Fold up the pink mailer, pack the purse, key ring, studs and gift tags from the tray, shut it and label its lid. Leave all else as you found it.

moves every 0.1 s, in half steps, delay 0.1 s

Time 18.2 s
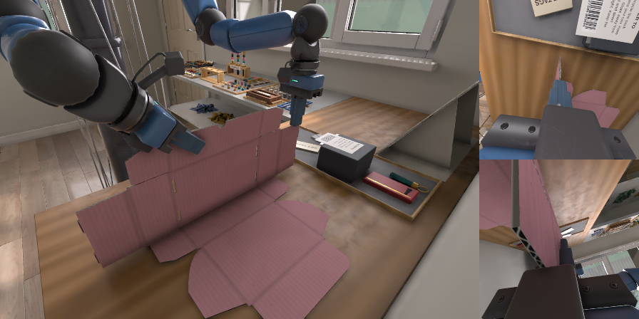C532 R479556347549569554437485576007e397506374 L537566396500600500563500423000e478511450

hold
hold
hold
L500486498
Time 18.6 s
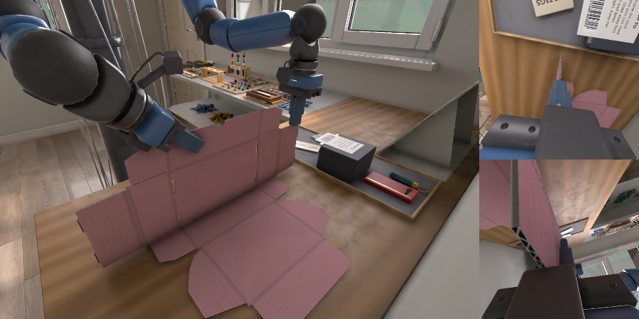C532 R479556347549569553437486576007e396506374 L536566396500600500563500423000e478511450

R500502502502500494500 L498470500
R489502515493500486500 L500476500
R476502531481500477500 L500492500
R465504544476500472500
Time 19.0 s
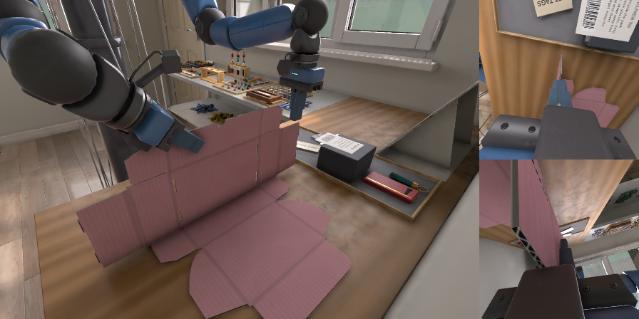C532 R478556348552568551437490577007e394509377 L536562396499600500563501423000e478511450

R461506552476498472500 L494500496
R457506553475498476500 L473508476
R455506555477498479500 L449520455
R450506561485500485500 L441532446
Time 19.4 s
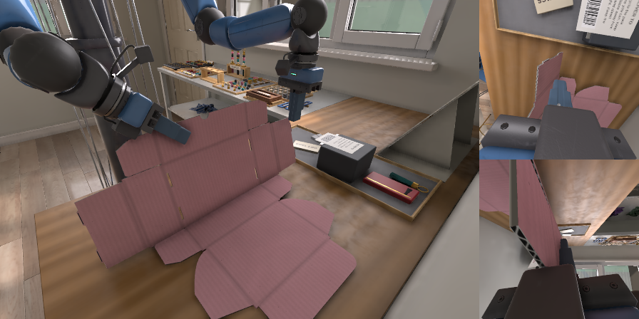C532 R469557360566566536438521575007e374524399 L532563392499600500563501423000e476511448

R446504565491500489500 L441542446
R444504567492500492500 L445548451
R444504569492500492500 L449552455
R446504569490498491500 L451554455
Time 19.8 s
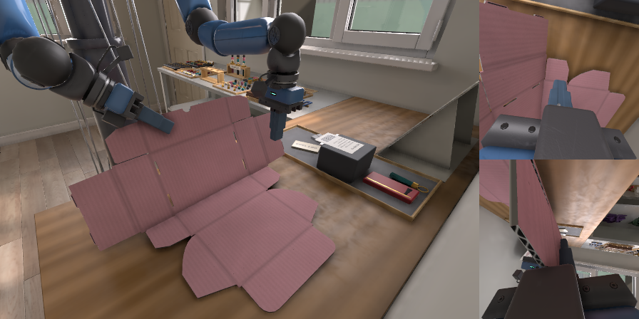C532 R458558372571564531440531573007e362527412 L521572382499600501563501423000e472511445

R446506567490498491500 L451554455
R444506567492500492500 L449554455
R444506567492500492500 L452550457
R444506567492500494500 L471530474
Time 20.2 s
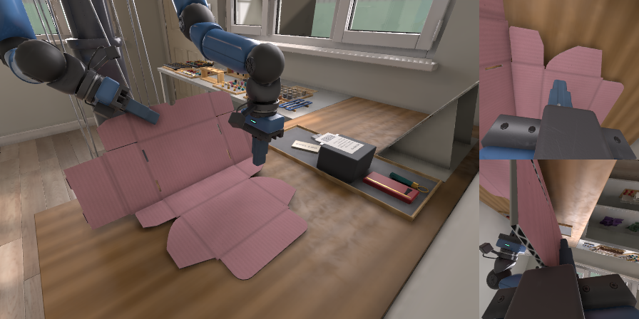C532 R444559389575561525442542570007e342526432 L508585371499600501563501423000e469507436

R448506563492500494500 L490508491
R470504538 L500500500498500500500
R491502513
hold
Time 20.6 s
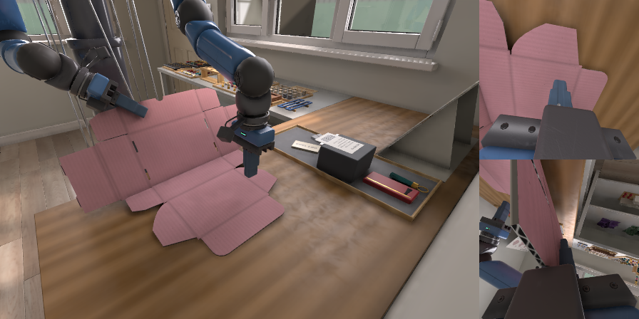C532 R436560399577559522444547568007e332522440 L506588368500600500563500423000e468506435

hold
hold
R500498500500500498500
L498502502
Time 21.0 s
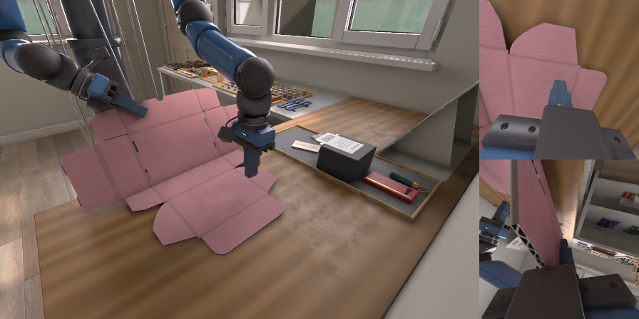C532 R436560399577559523444547568007e332522440 L506588368500600500563500423000e468506435

Re500508500 L500510502e500508500
Re500520500 L500518500e500520500
Re500528500 L500526500e500528500
Re502532500 L500530500e500532500
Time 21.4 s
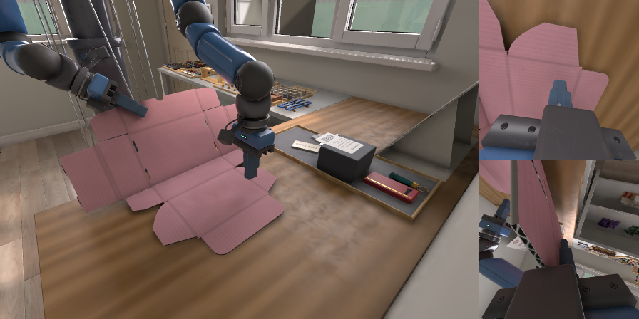C532 R436560399578559522444547568007e332525441 L506591369500600500563500423000e468510435

Re502532500 L500530500e500532500
Re502528498 L500526500e500528500
L500518500e500520500
R500500500
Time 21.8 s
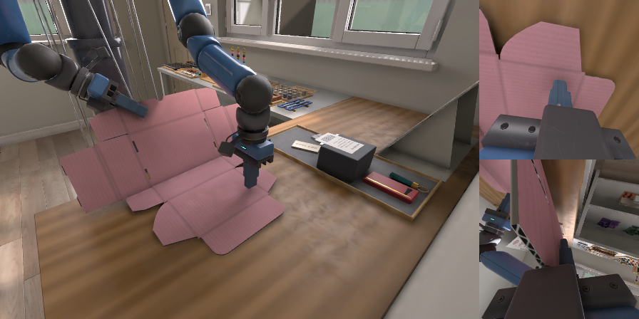C532 R436560399577559522444547568007e332531440 L506598369500600500563500423000e468516435

hold
hold
R500500502
hold
hold
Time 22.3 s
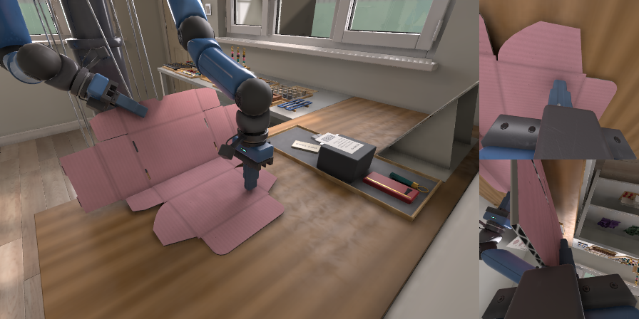C532 R436560399578559522444547568007e332531440 L506598369500600500563500423000e468516435

R496504508500498500500
R489510515500498502500
R487512521500500504500 L504502504
R489512521 L510506507500498498500
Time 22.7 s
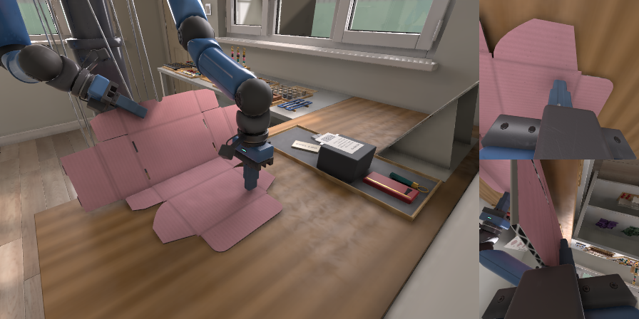C532 R434562402576560522443547568007e329530442 L506598369500600500563500423000e469516435

R491508513500500502500 L510512507
L504516502
L500518500
L500518500
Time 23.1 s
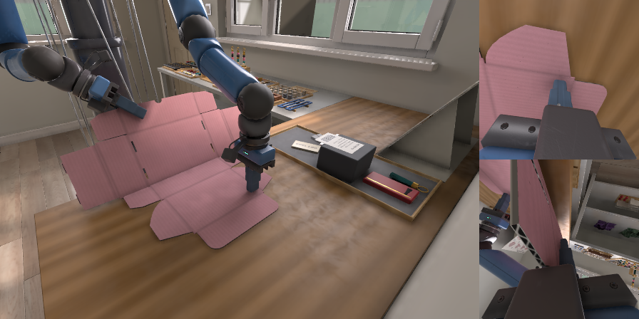C532 R433563404576561522443547567007e327529442 L508601370500600500564500423000e469515435

L500512500
hold
R502502500
hold
